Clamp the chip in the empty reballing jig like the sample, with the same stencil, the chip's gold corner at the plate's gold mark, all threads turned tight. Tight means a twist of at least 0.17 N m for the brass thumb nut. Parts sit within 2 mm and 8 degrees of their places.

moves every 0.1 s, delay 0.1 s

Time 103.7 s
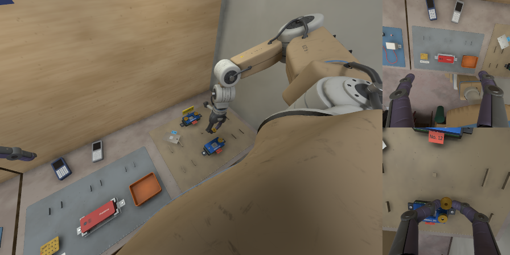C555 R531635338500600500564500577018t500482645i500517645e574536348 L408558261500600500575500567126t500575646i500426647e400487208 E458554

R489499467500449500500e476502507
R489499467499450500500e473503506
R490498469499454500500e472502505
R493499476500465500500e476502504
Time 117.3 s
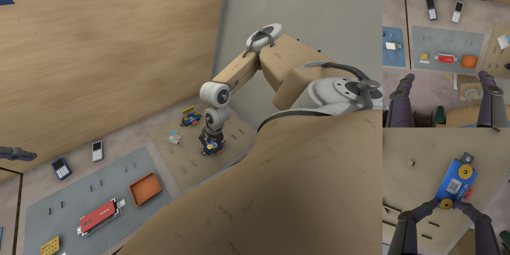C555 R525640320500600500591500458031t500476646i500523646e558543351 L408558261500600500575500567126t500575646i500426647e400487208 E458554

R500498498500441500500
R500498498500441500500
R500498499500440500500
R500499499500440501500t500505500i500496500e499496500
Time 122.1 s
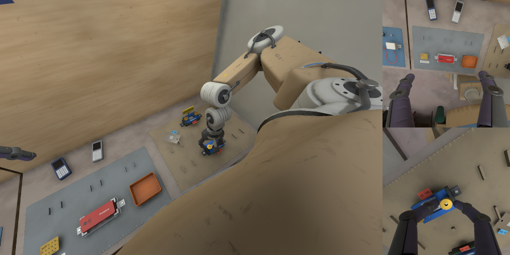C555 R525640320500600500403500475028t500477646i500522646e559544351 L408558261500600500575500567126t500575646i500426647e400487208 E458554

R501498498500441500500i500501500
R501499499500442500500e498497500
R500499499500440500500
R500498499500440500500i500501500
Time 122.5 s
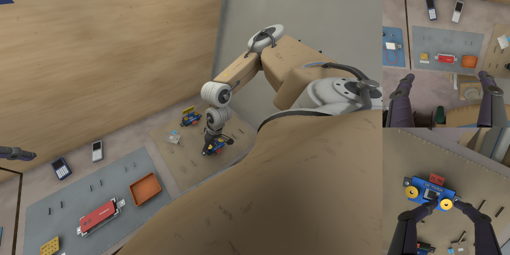C555 R525640320500600499459499409031t500476646i500523646e559543351 L408558261500600500575500567126t500575646i500426647e400487208 E458554

R500498499500442500500
R500499499501440500500e495498500
R500499499501441500500
R500498499500441500500
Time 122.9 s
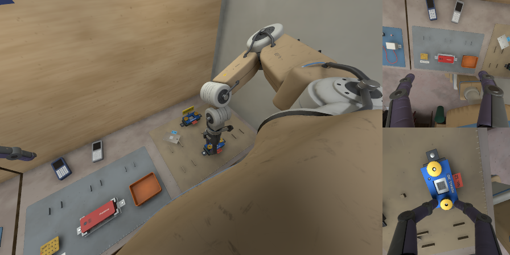C555 R525640320500600500546500411031t500476646i500524646e558543351 L408558262500600500575500567126t500575646i500426647e400487208 E458554

R500499498500442500500
R500499498500440500500e498499501
R500498499500440500500
R500498499500441500500
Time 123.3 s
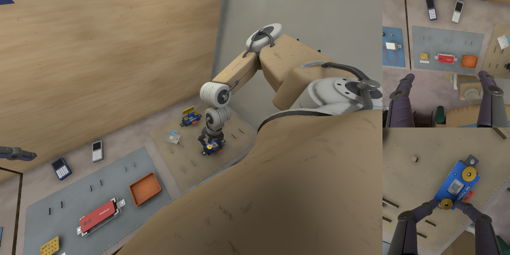C555 R525640320500600500595500469031t500476646i500524646e558543351 L408558261500600500575500567126t500575646i500426647e400487208 E458554

R501499499500442500500e499497501
R501499499500440500500
R500498499500440501500
R500498498500441500500t500505500i500496500
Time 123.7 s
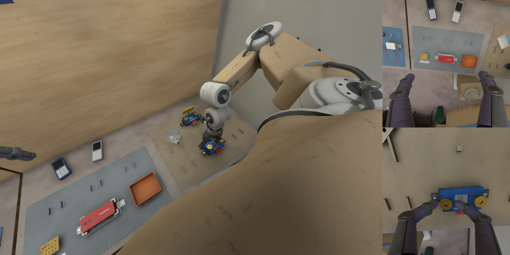C555 R525640320500600500584500554031t500476646i500524646e557542351 L408558261500600500575500567126t500575646i500426647e400487208 E458554

R500499498500440500500e496497500
R500499499500442500500t500505500i500496500
R500499499500441500500t500504500i500496500
R500499499500445500500t500500499i500496500
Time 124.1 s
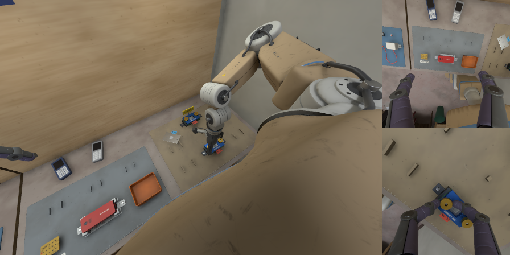C555 R525640320500600500511500599023t500480646i500520646e557542351 L408559262500600500575500567126t500575646i500426647e400487208 E458554

R500498499500465500500t500502499i500498499
R501498499500492500500t500506498i500494498
R501499499500522500500t500510497i500489496
R500499499500547500500e499499500
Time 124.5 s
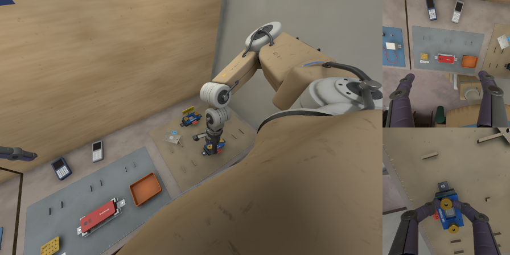C555 R525640320500600500483500599019t500482646i500518646e558542351 L408559261500600500575500567126t500575646i500426647e400487208 E458554

R500498499500558500500t500509497i500489496
R500498499500559500500i500489496
R500498499501559500500e499500501
R500498499501559500500
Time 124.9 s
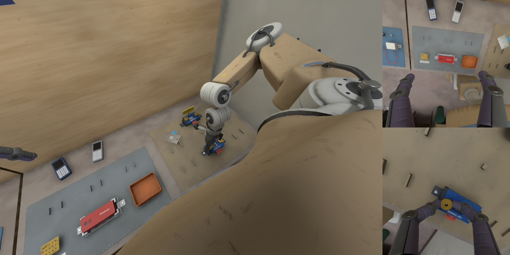C555 R525640320500600500557500582019t500483646i500518646e558542351 L408559261500600500575500567126t500575646i500426647e400487208 E458554

R500498499500560500500
R501499499500559500500e500499500
R501499499500558500500
R500498499500559500500
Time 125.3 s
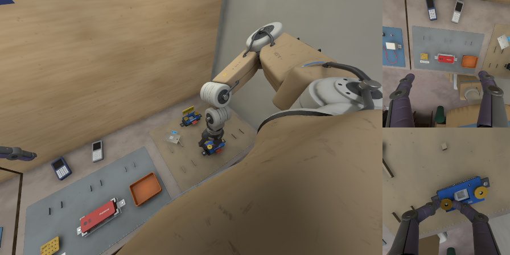C555 R525640320500600500600500496019t500483646i500518646e558542351 L408558261500600500575500567126t500575646i500426647e400487208 E458554

R500498498500560500500
R500498498500559500500
R500498499500560499500e497499500
R500498498500559499500
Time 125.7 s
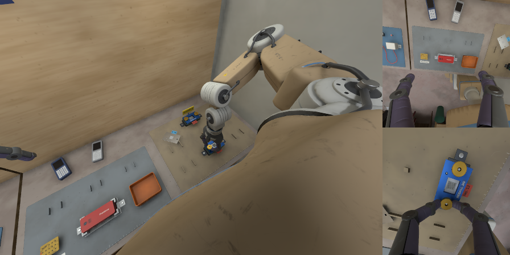C555 R525640320500600500568500427019t500483646i500518646e559543351 L408558261500600500575500567126t500575646i500426647e400487208 E458554

R500498498500559500500
R500498498500559500500e501500500
R500498498500559500500
R500498499500560500500
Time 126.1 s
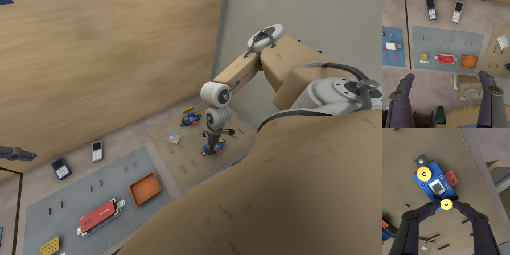C555 R525640320500600499485499401019t500482646i500518646e559543351 L408558261500600500575500567126t500575646i500426647e400487208 E458554

R500498499500558500500e498498499
R500498498500559500500
R499498498500560500500
R499498499500559500500
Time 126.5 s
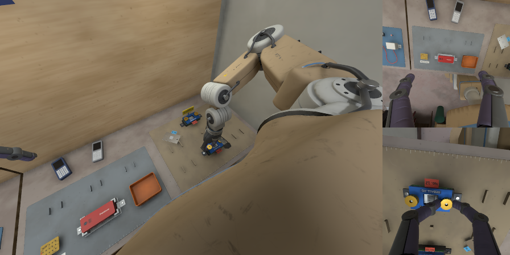C555 R525640320500600500414500450019t500483646i500518646e559543351 L408558261500600500575500567126t500575646i500426647e400487208 E458554

R500498499500559500500
R500498499500559500500e499500499
R500498499500560500500
R500498499500555500500
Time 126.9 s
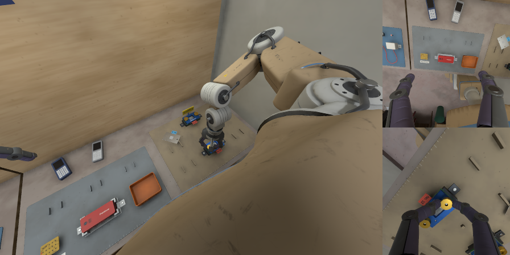C555 R525640320500600500411500546018t500482646i500518646e560544351 L408559262500600500575500567126t500575646i500426647e400487208 E458554

R500498499500534500500
R500498499500513500500
hold
hold
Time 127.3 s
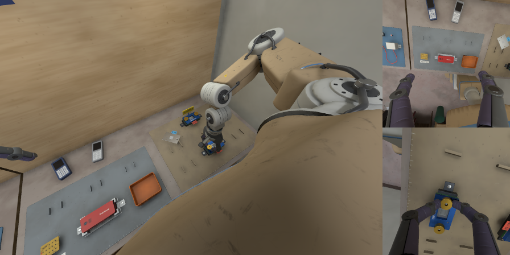C555 R525640320500600500429500571019t500482646i500518646e560545351 L408559262500600500575500567126t500575646i500426647e400487208 E458554

Rt500506498i500491497
R500498499501495500500t500502499i500497499
R500498499501475500500t500499500i500501500e496497501
R500498499500453500500t500497500i500503500
R500498499500443500500t500496500i500504500
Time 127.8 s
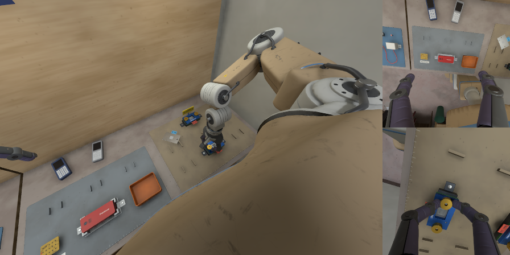C555 R525640320500600500419500559021t500481646i500518646e559544351 L408558262500600500575500567126t500575646i500426647e400487208 E458554

R500499499500441500500
R500499498500440500500t500498500e498497501
R500499498500441500500i500502500
R500498499500442500500t500499500
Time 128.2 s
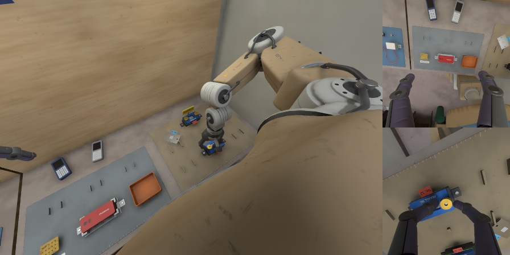C555 R525640320499600500406499465029t500477646i500522646e559544351 L408558261500600500575500567126t500575646i500426647e400487208 E458554

R501499499500441500500t500499500
R501499499500440500500e498498500
R500499499501440500500
R500498499501440500500
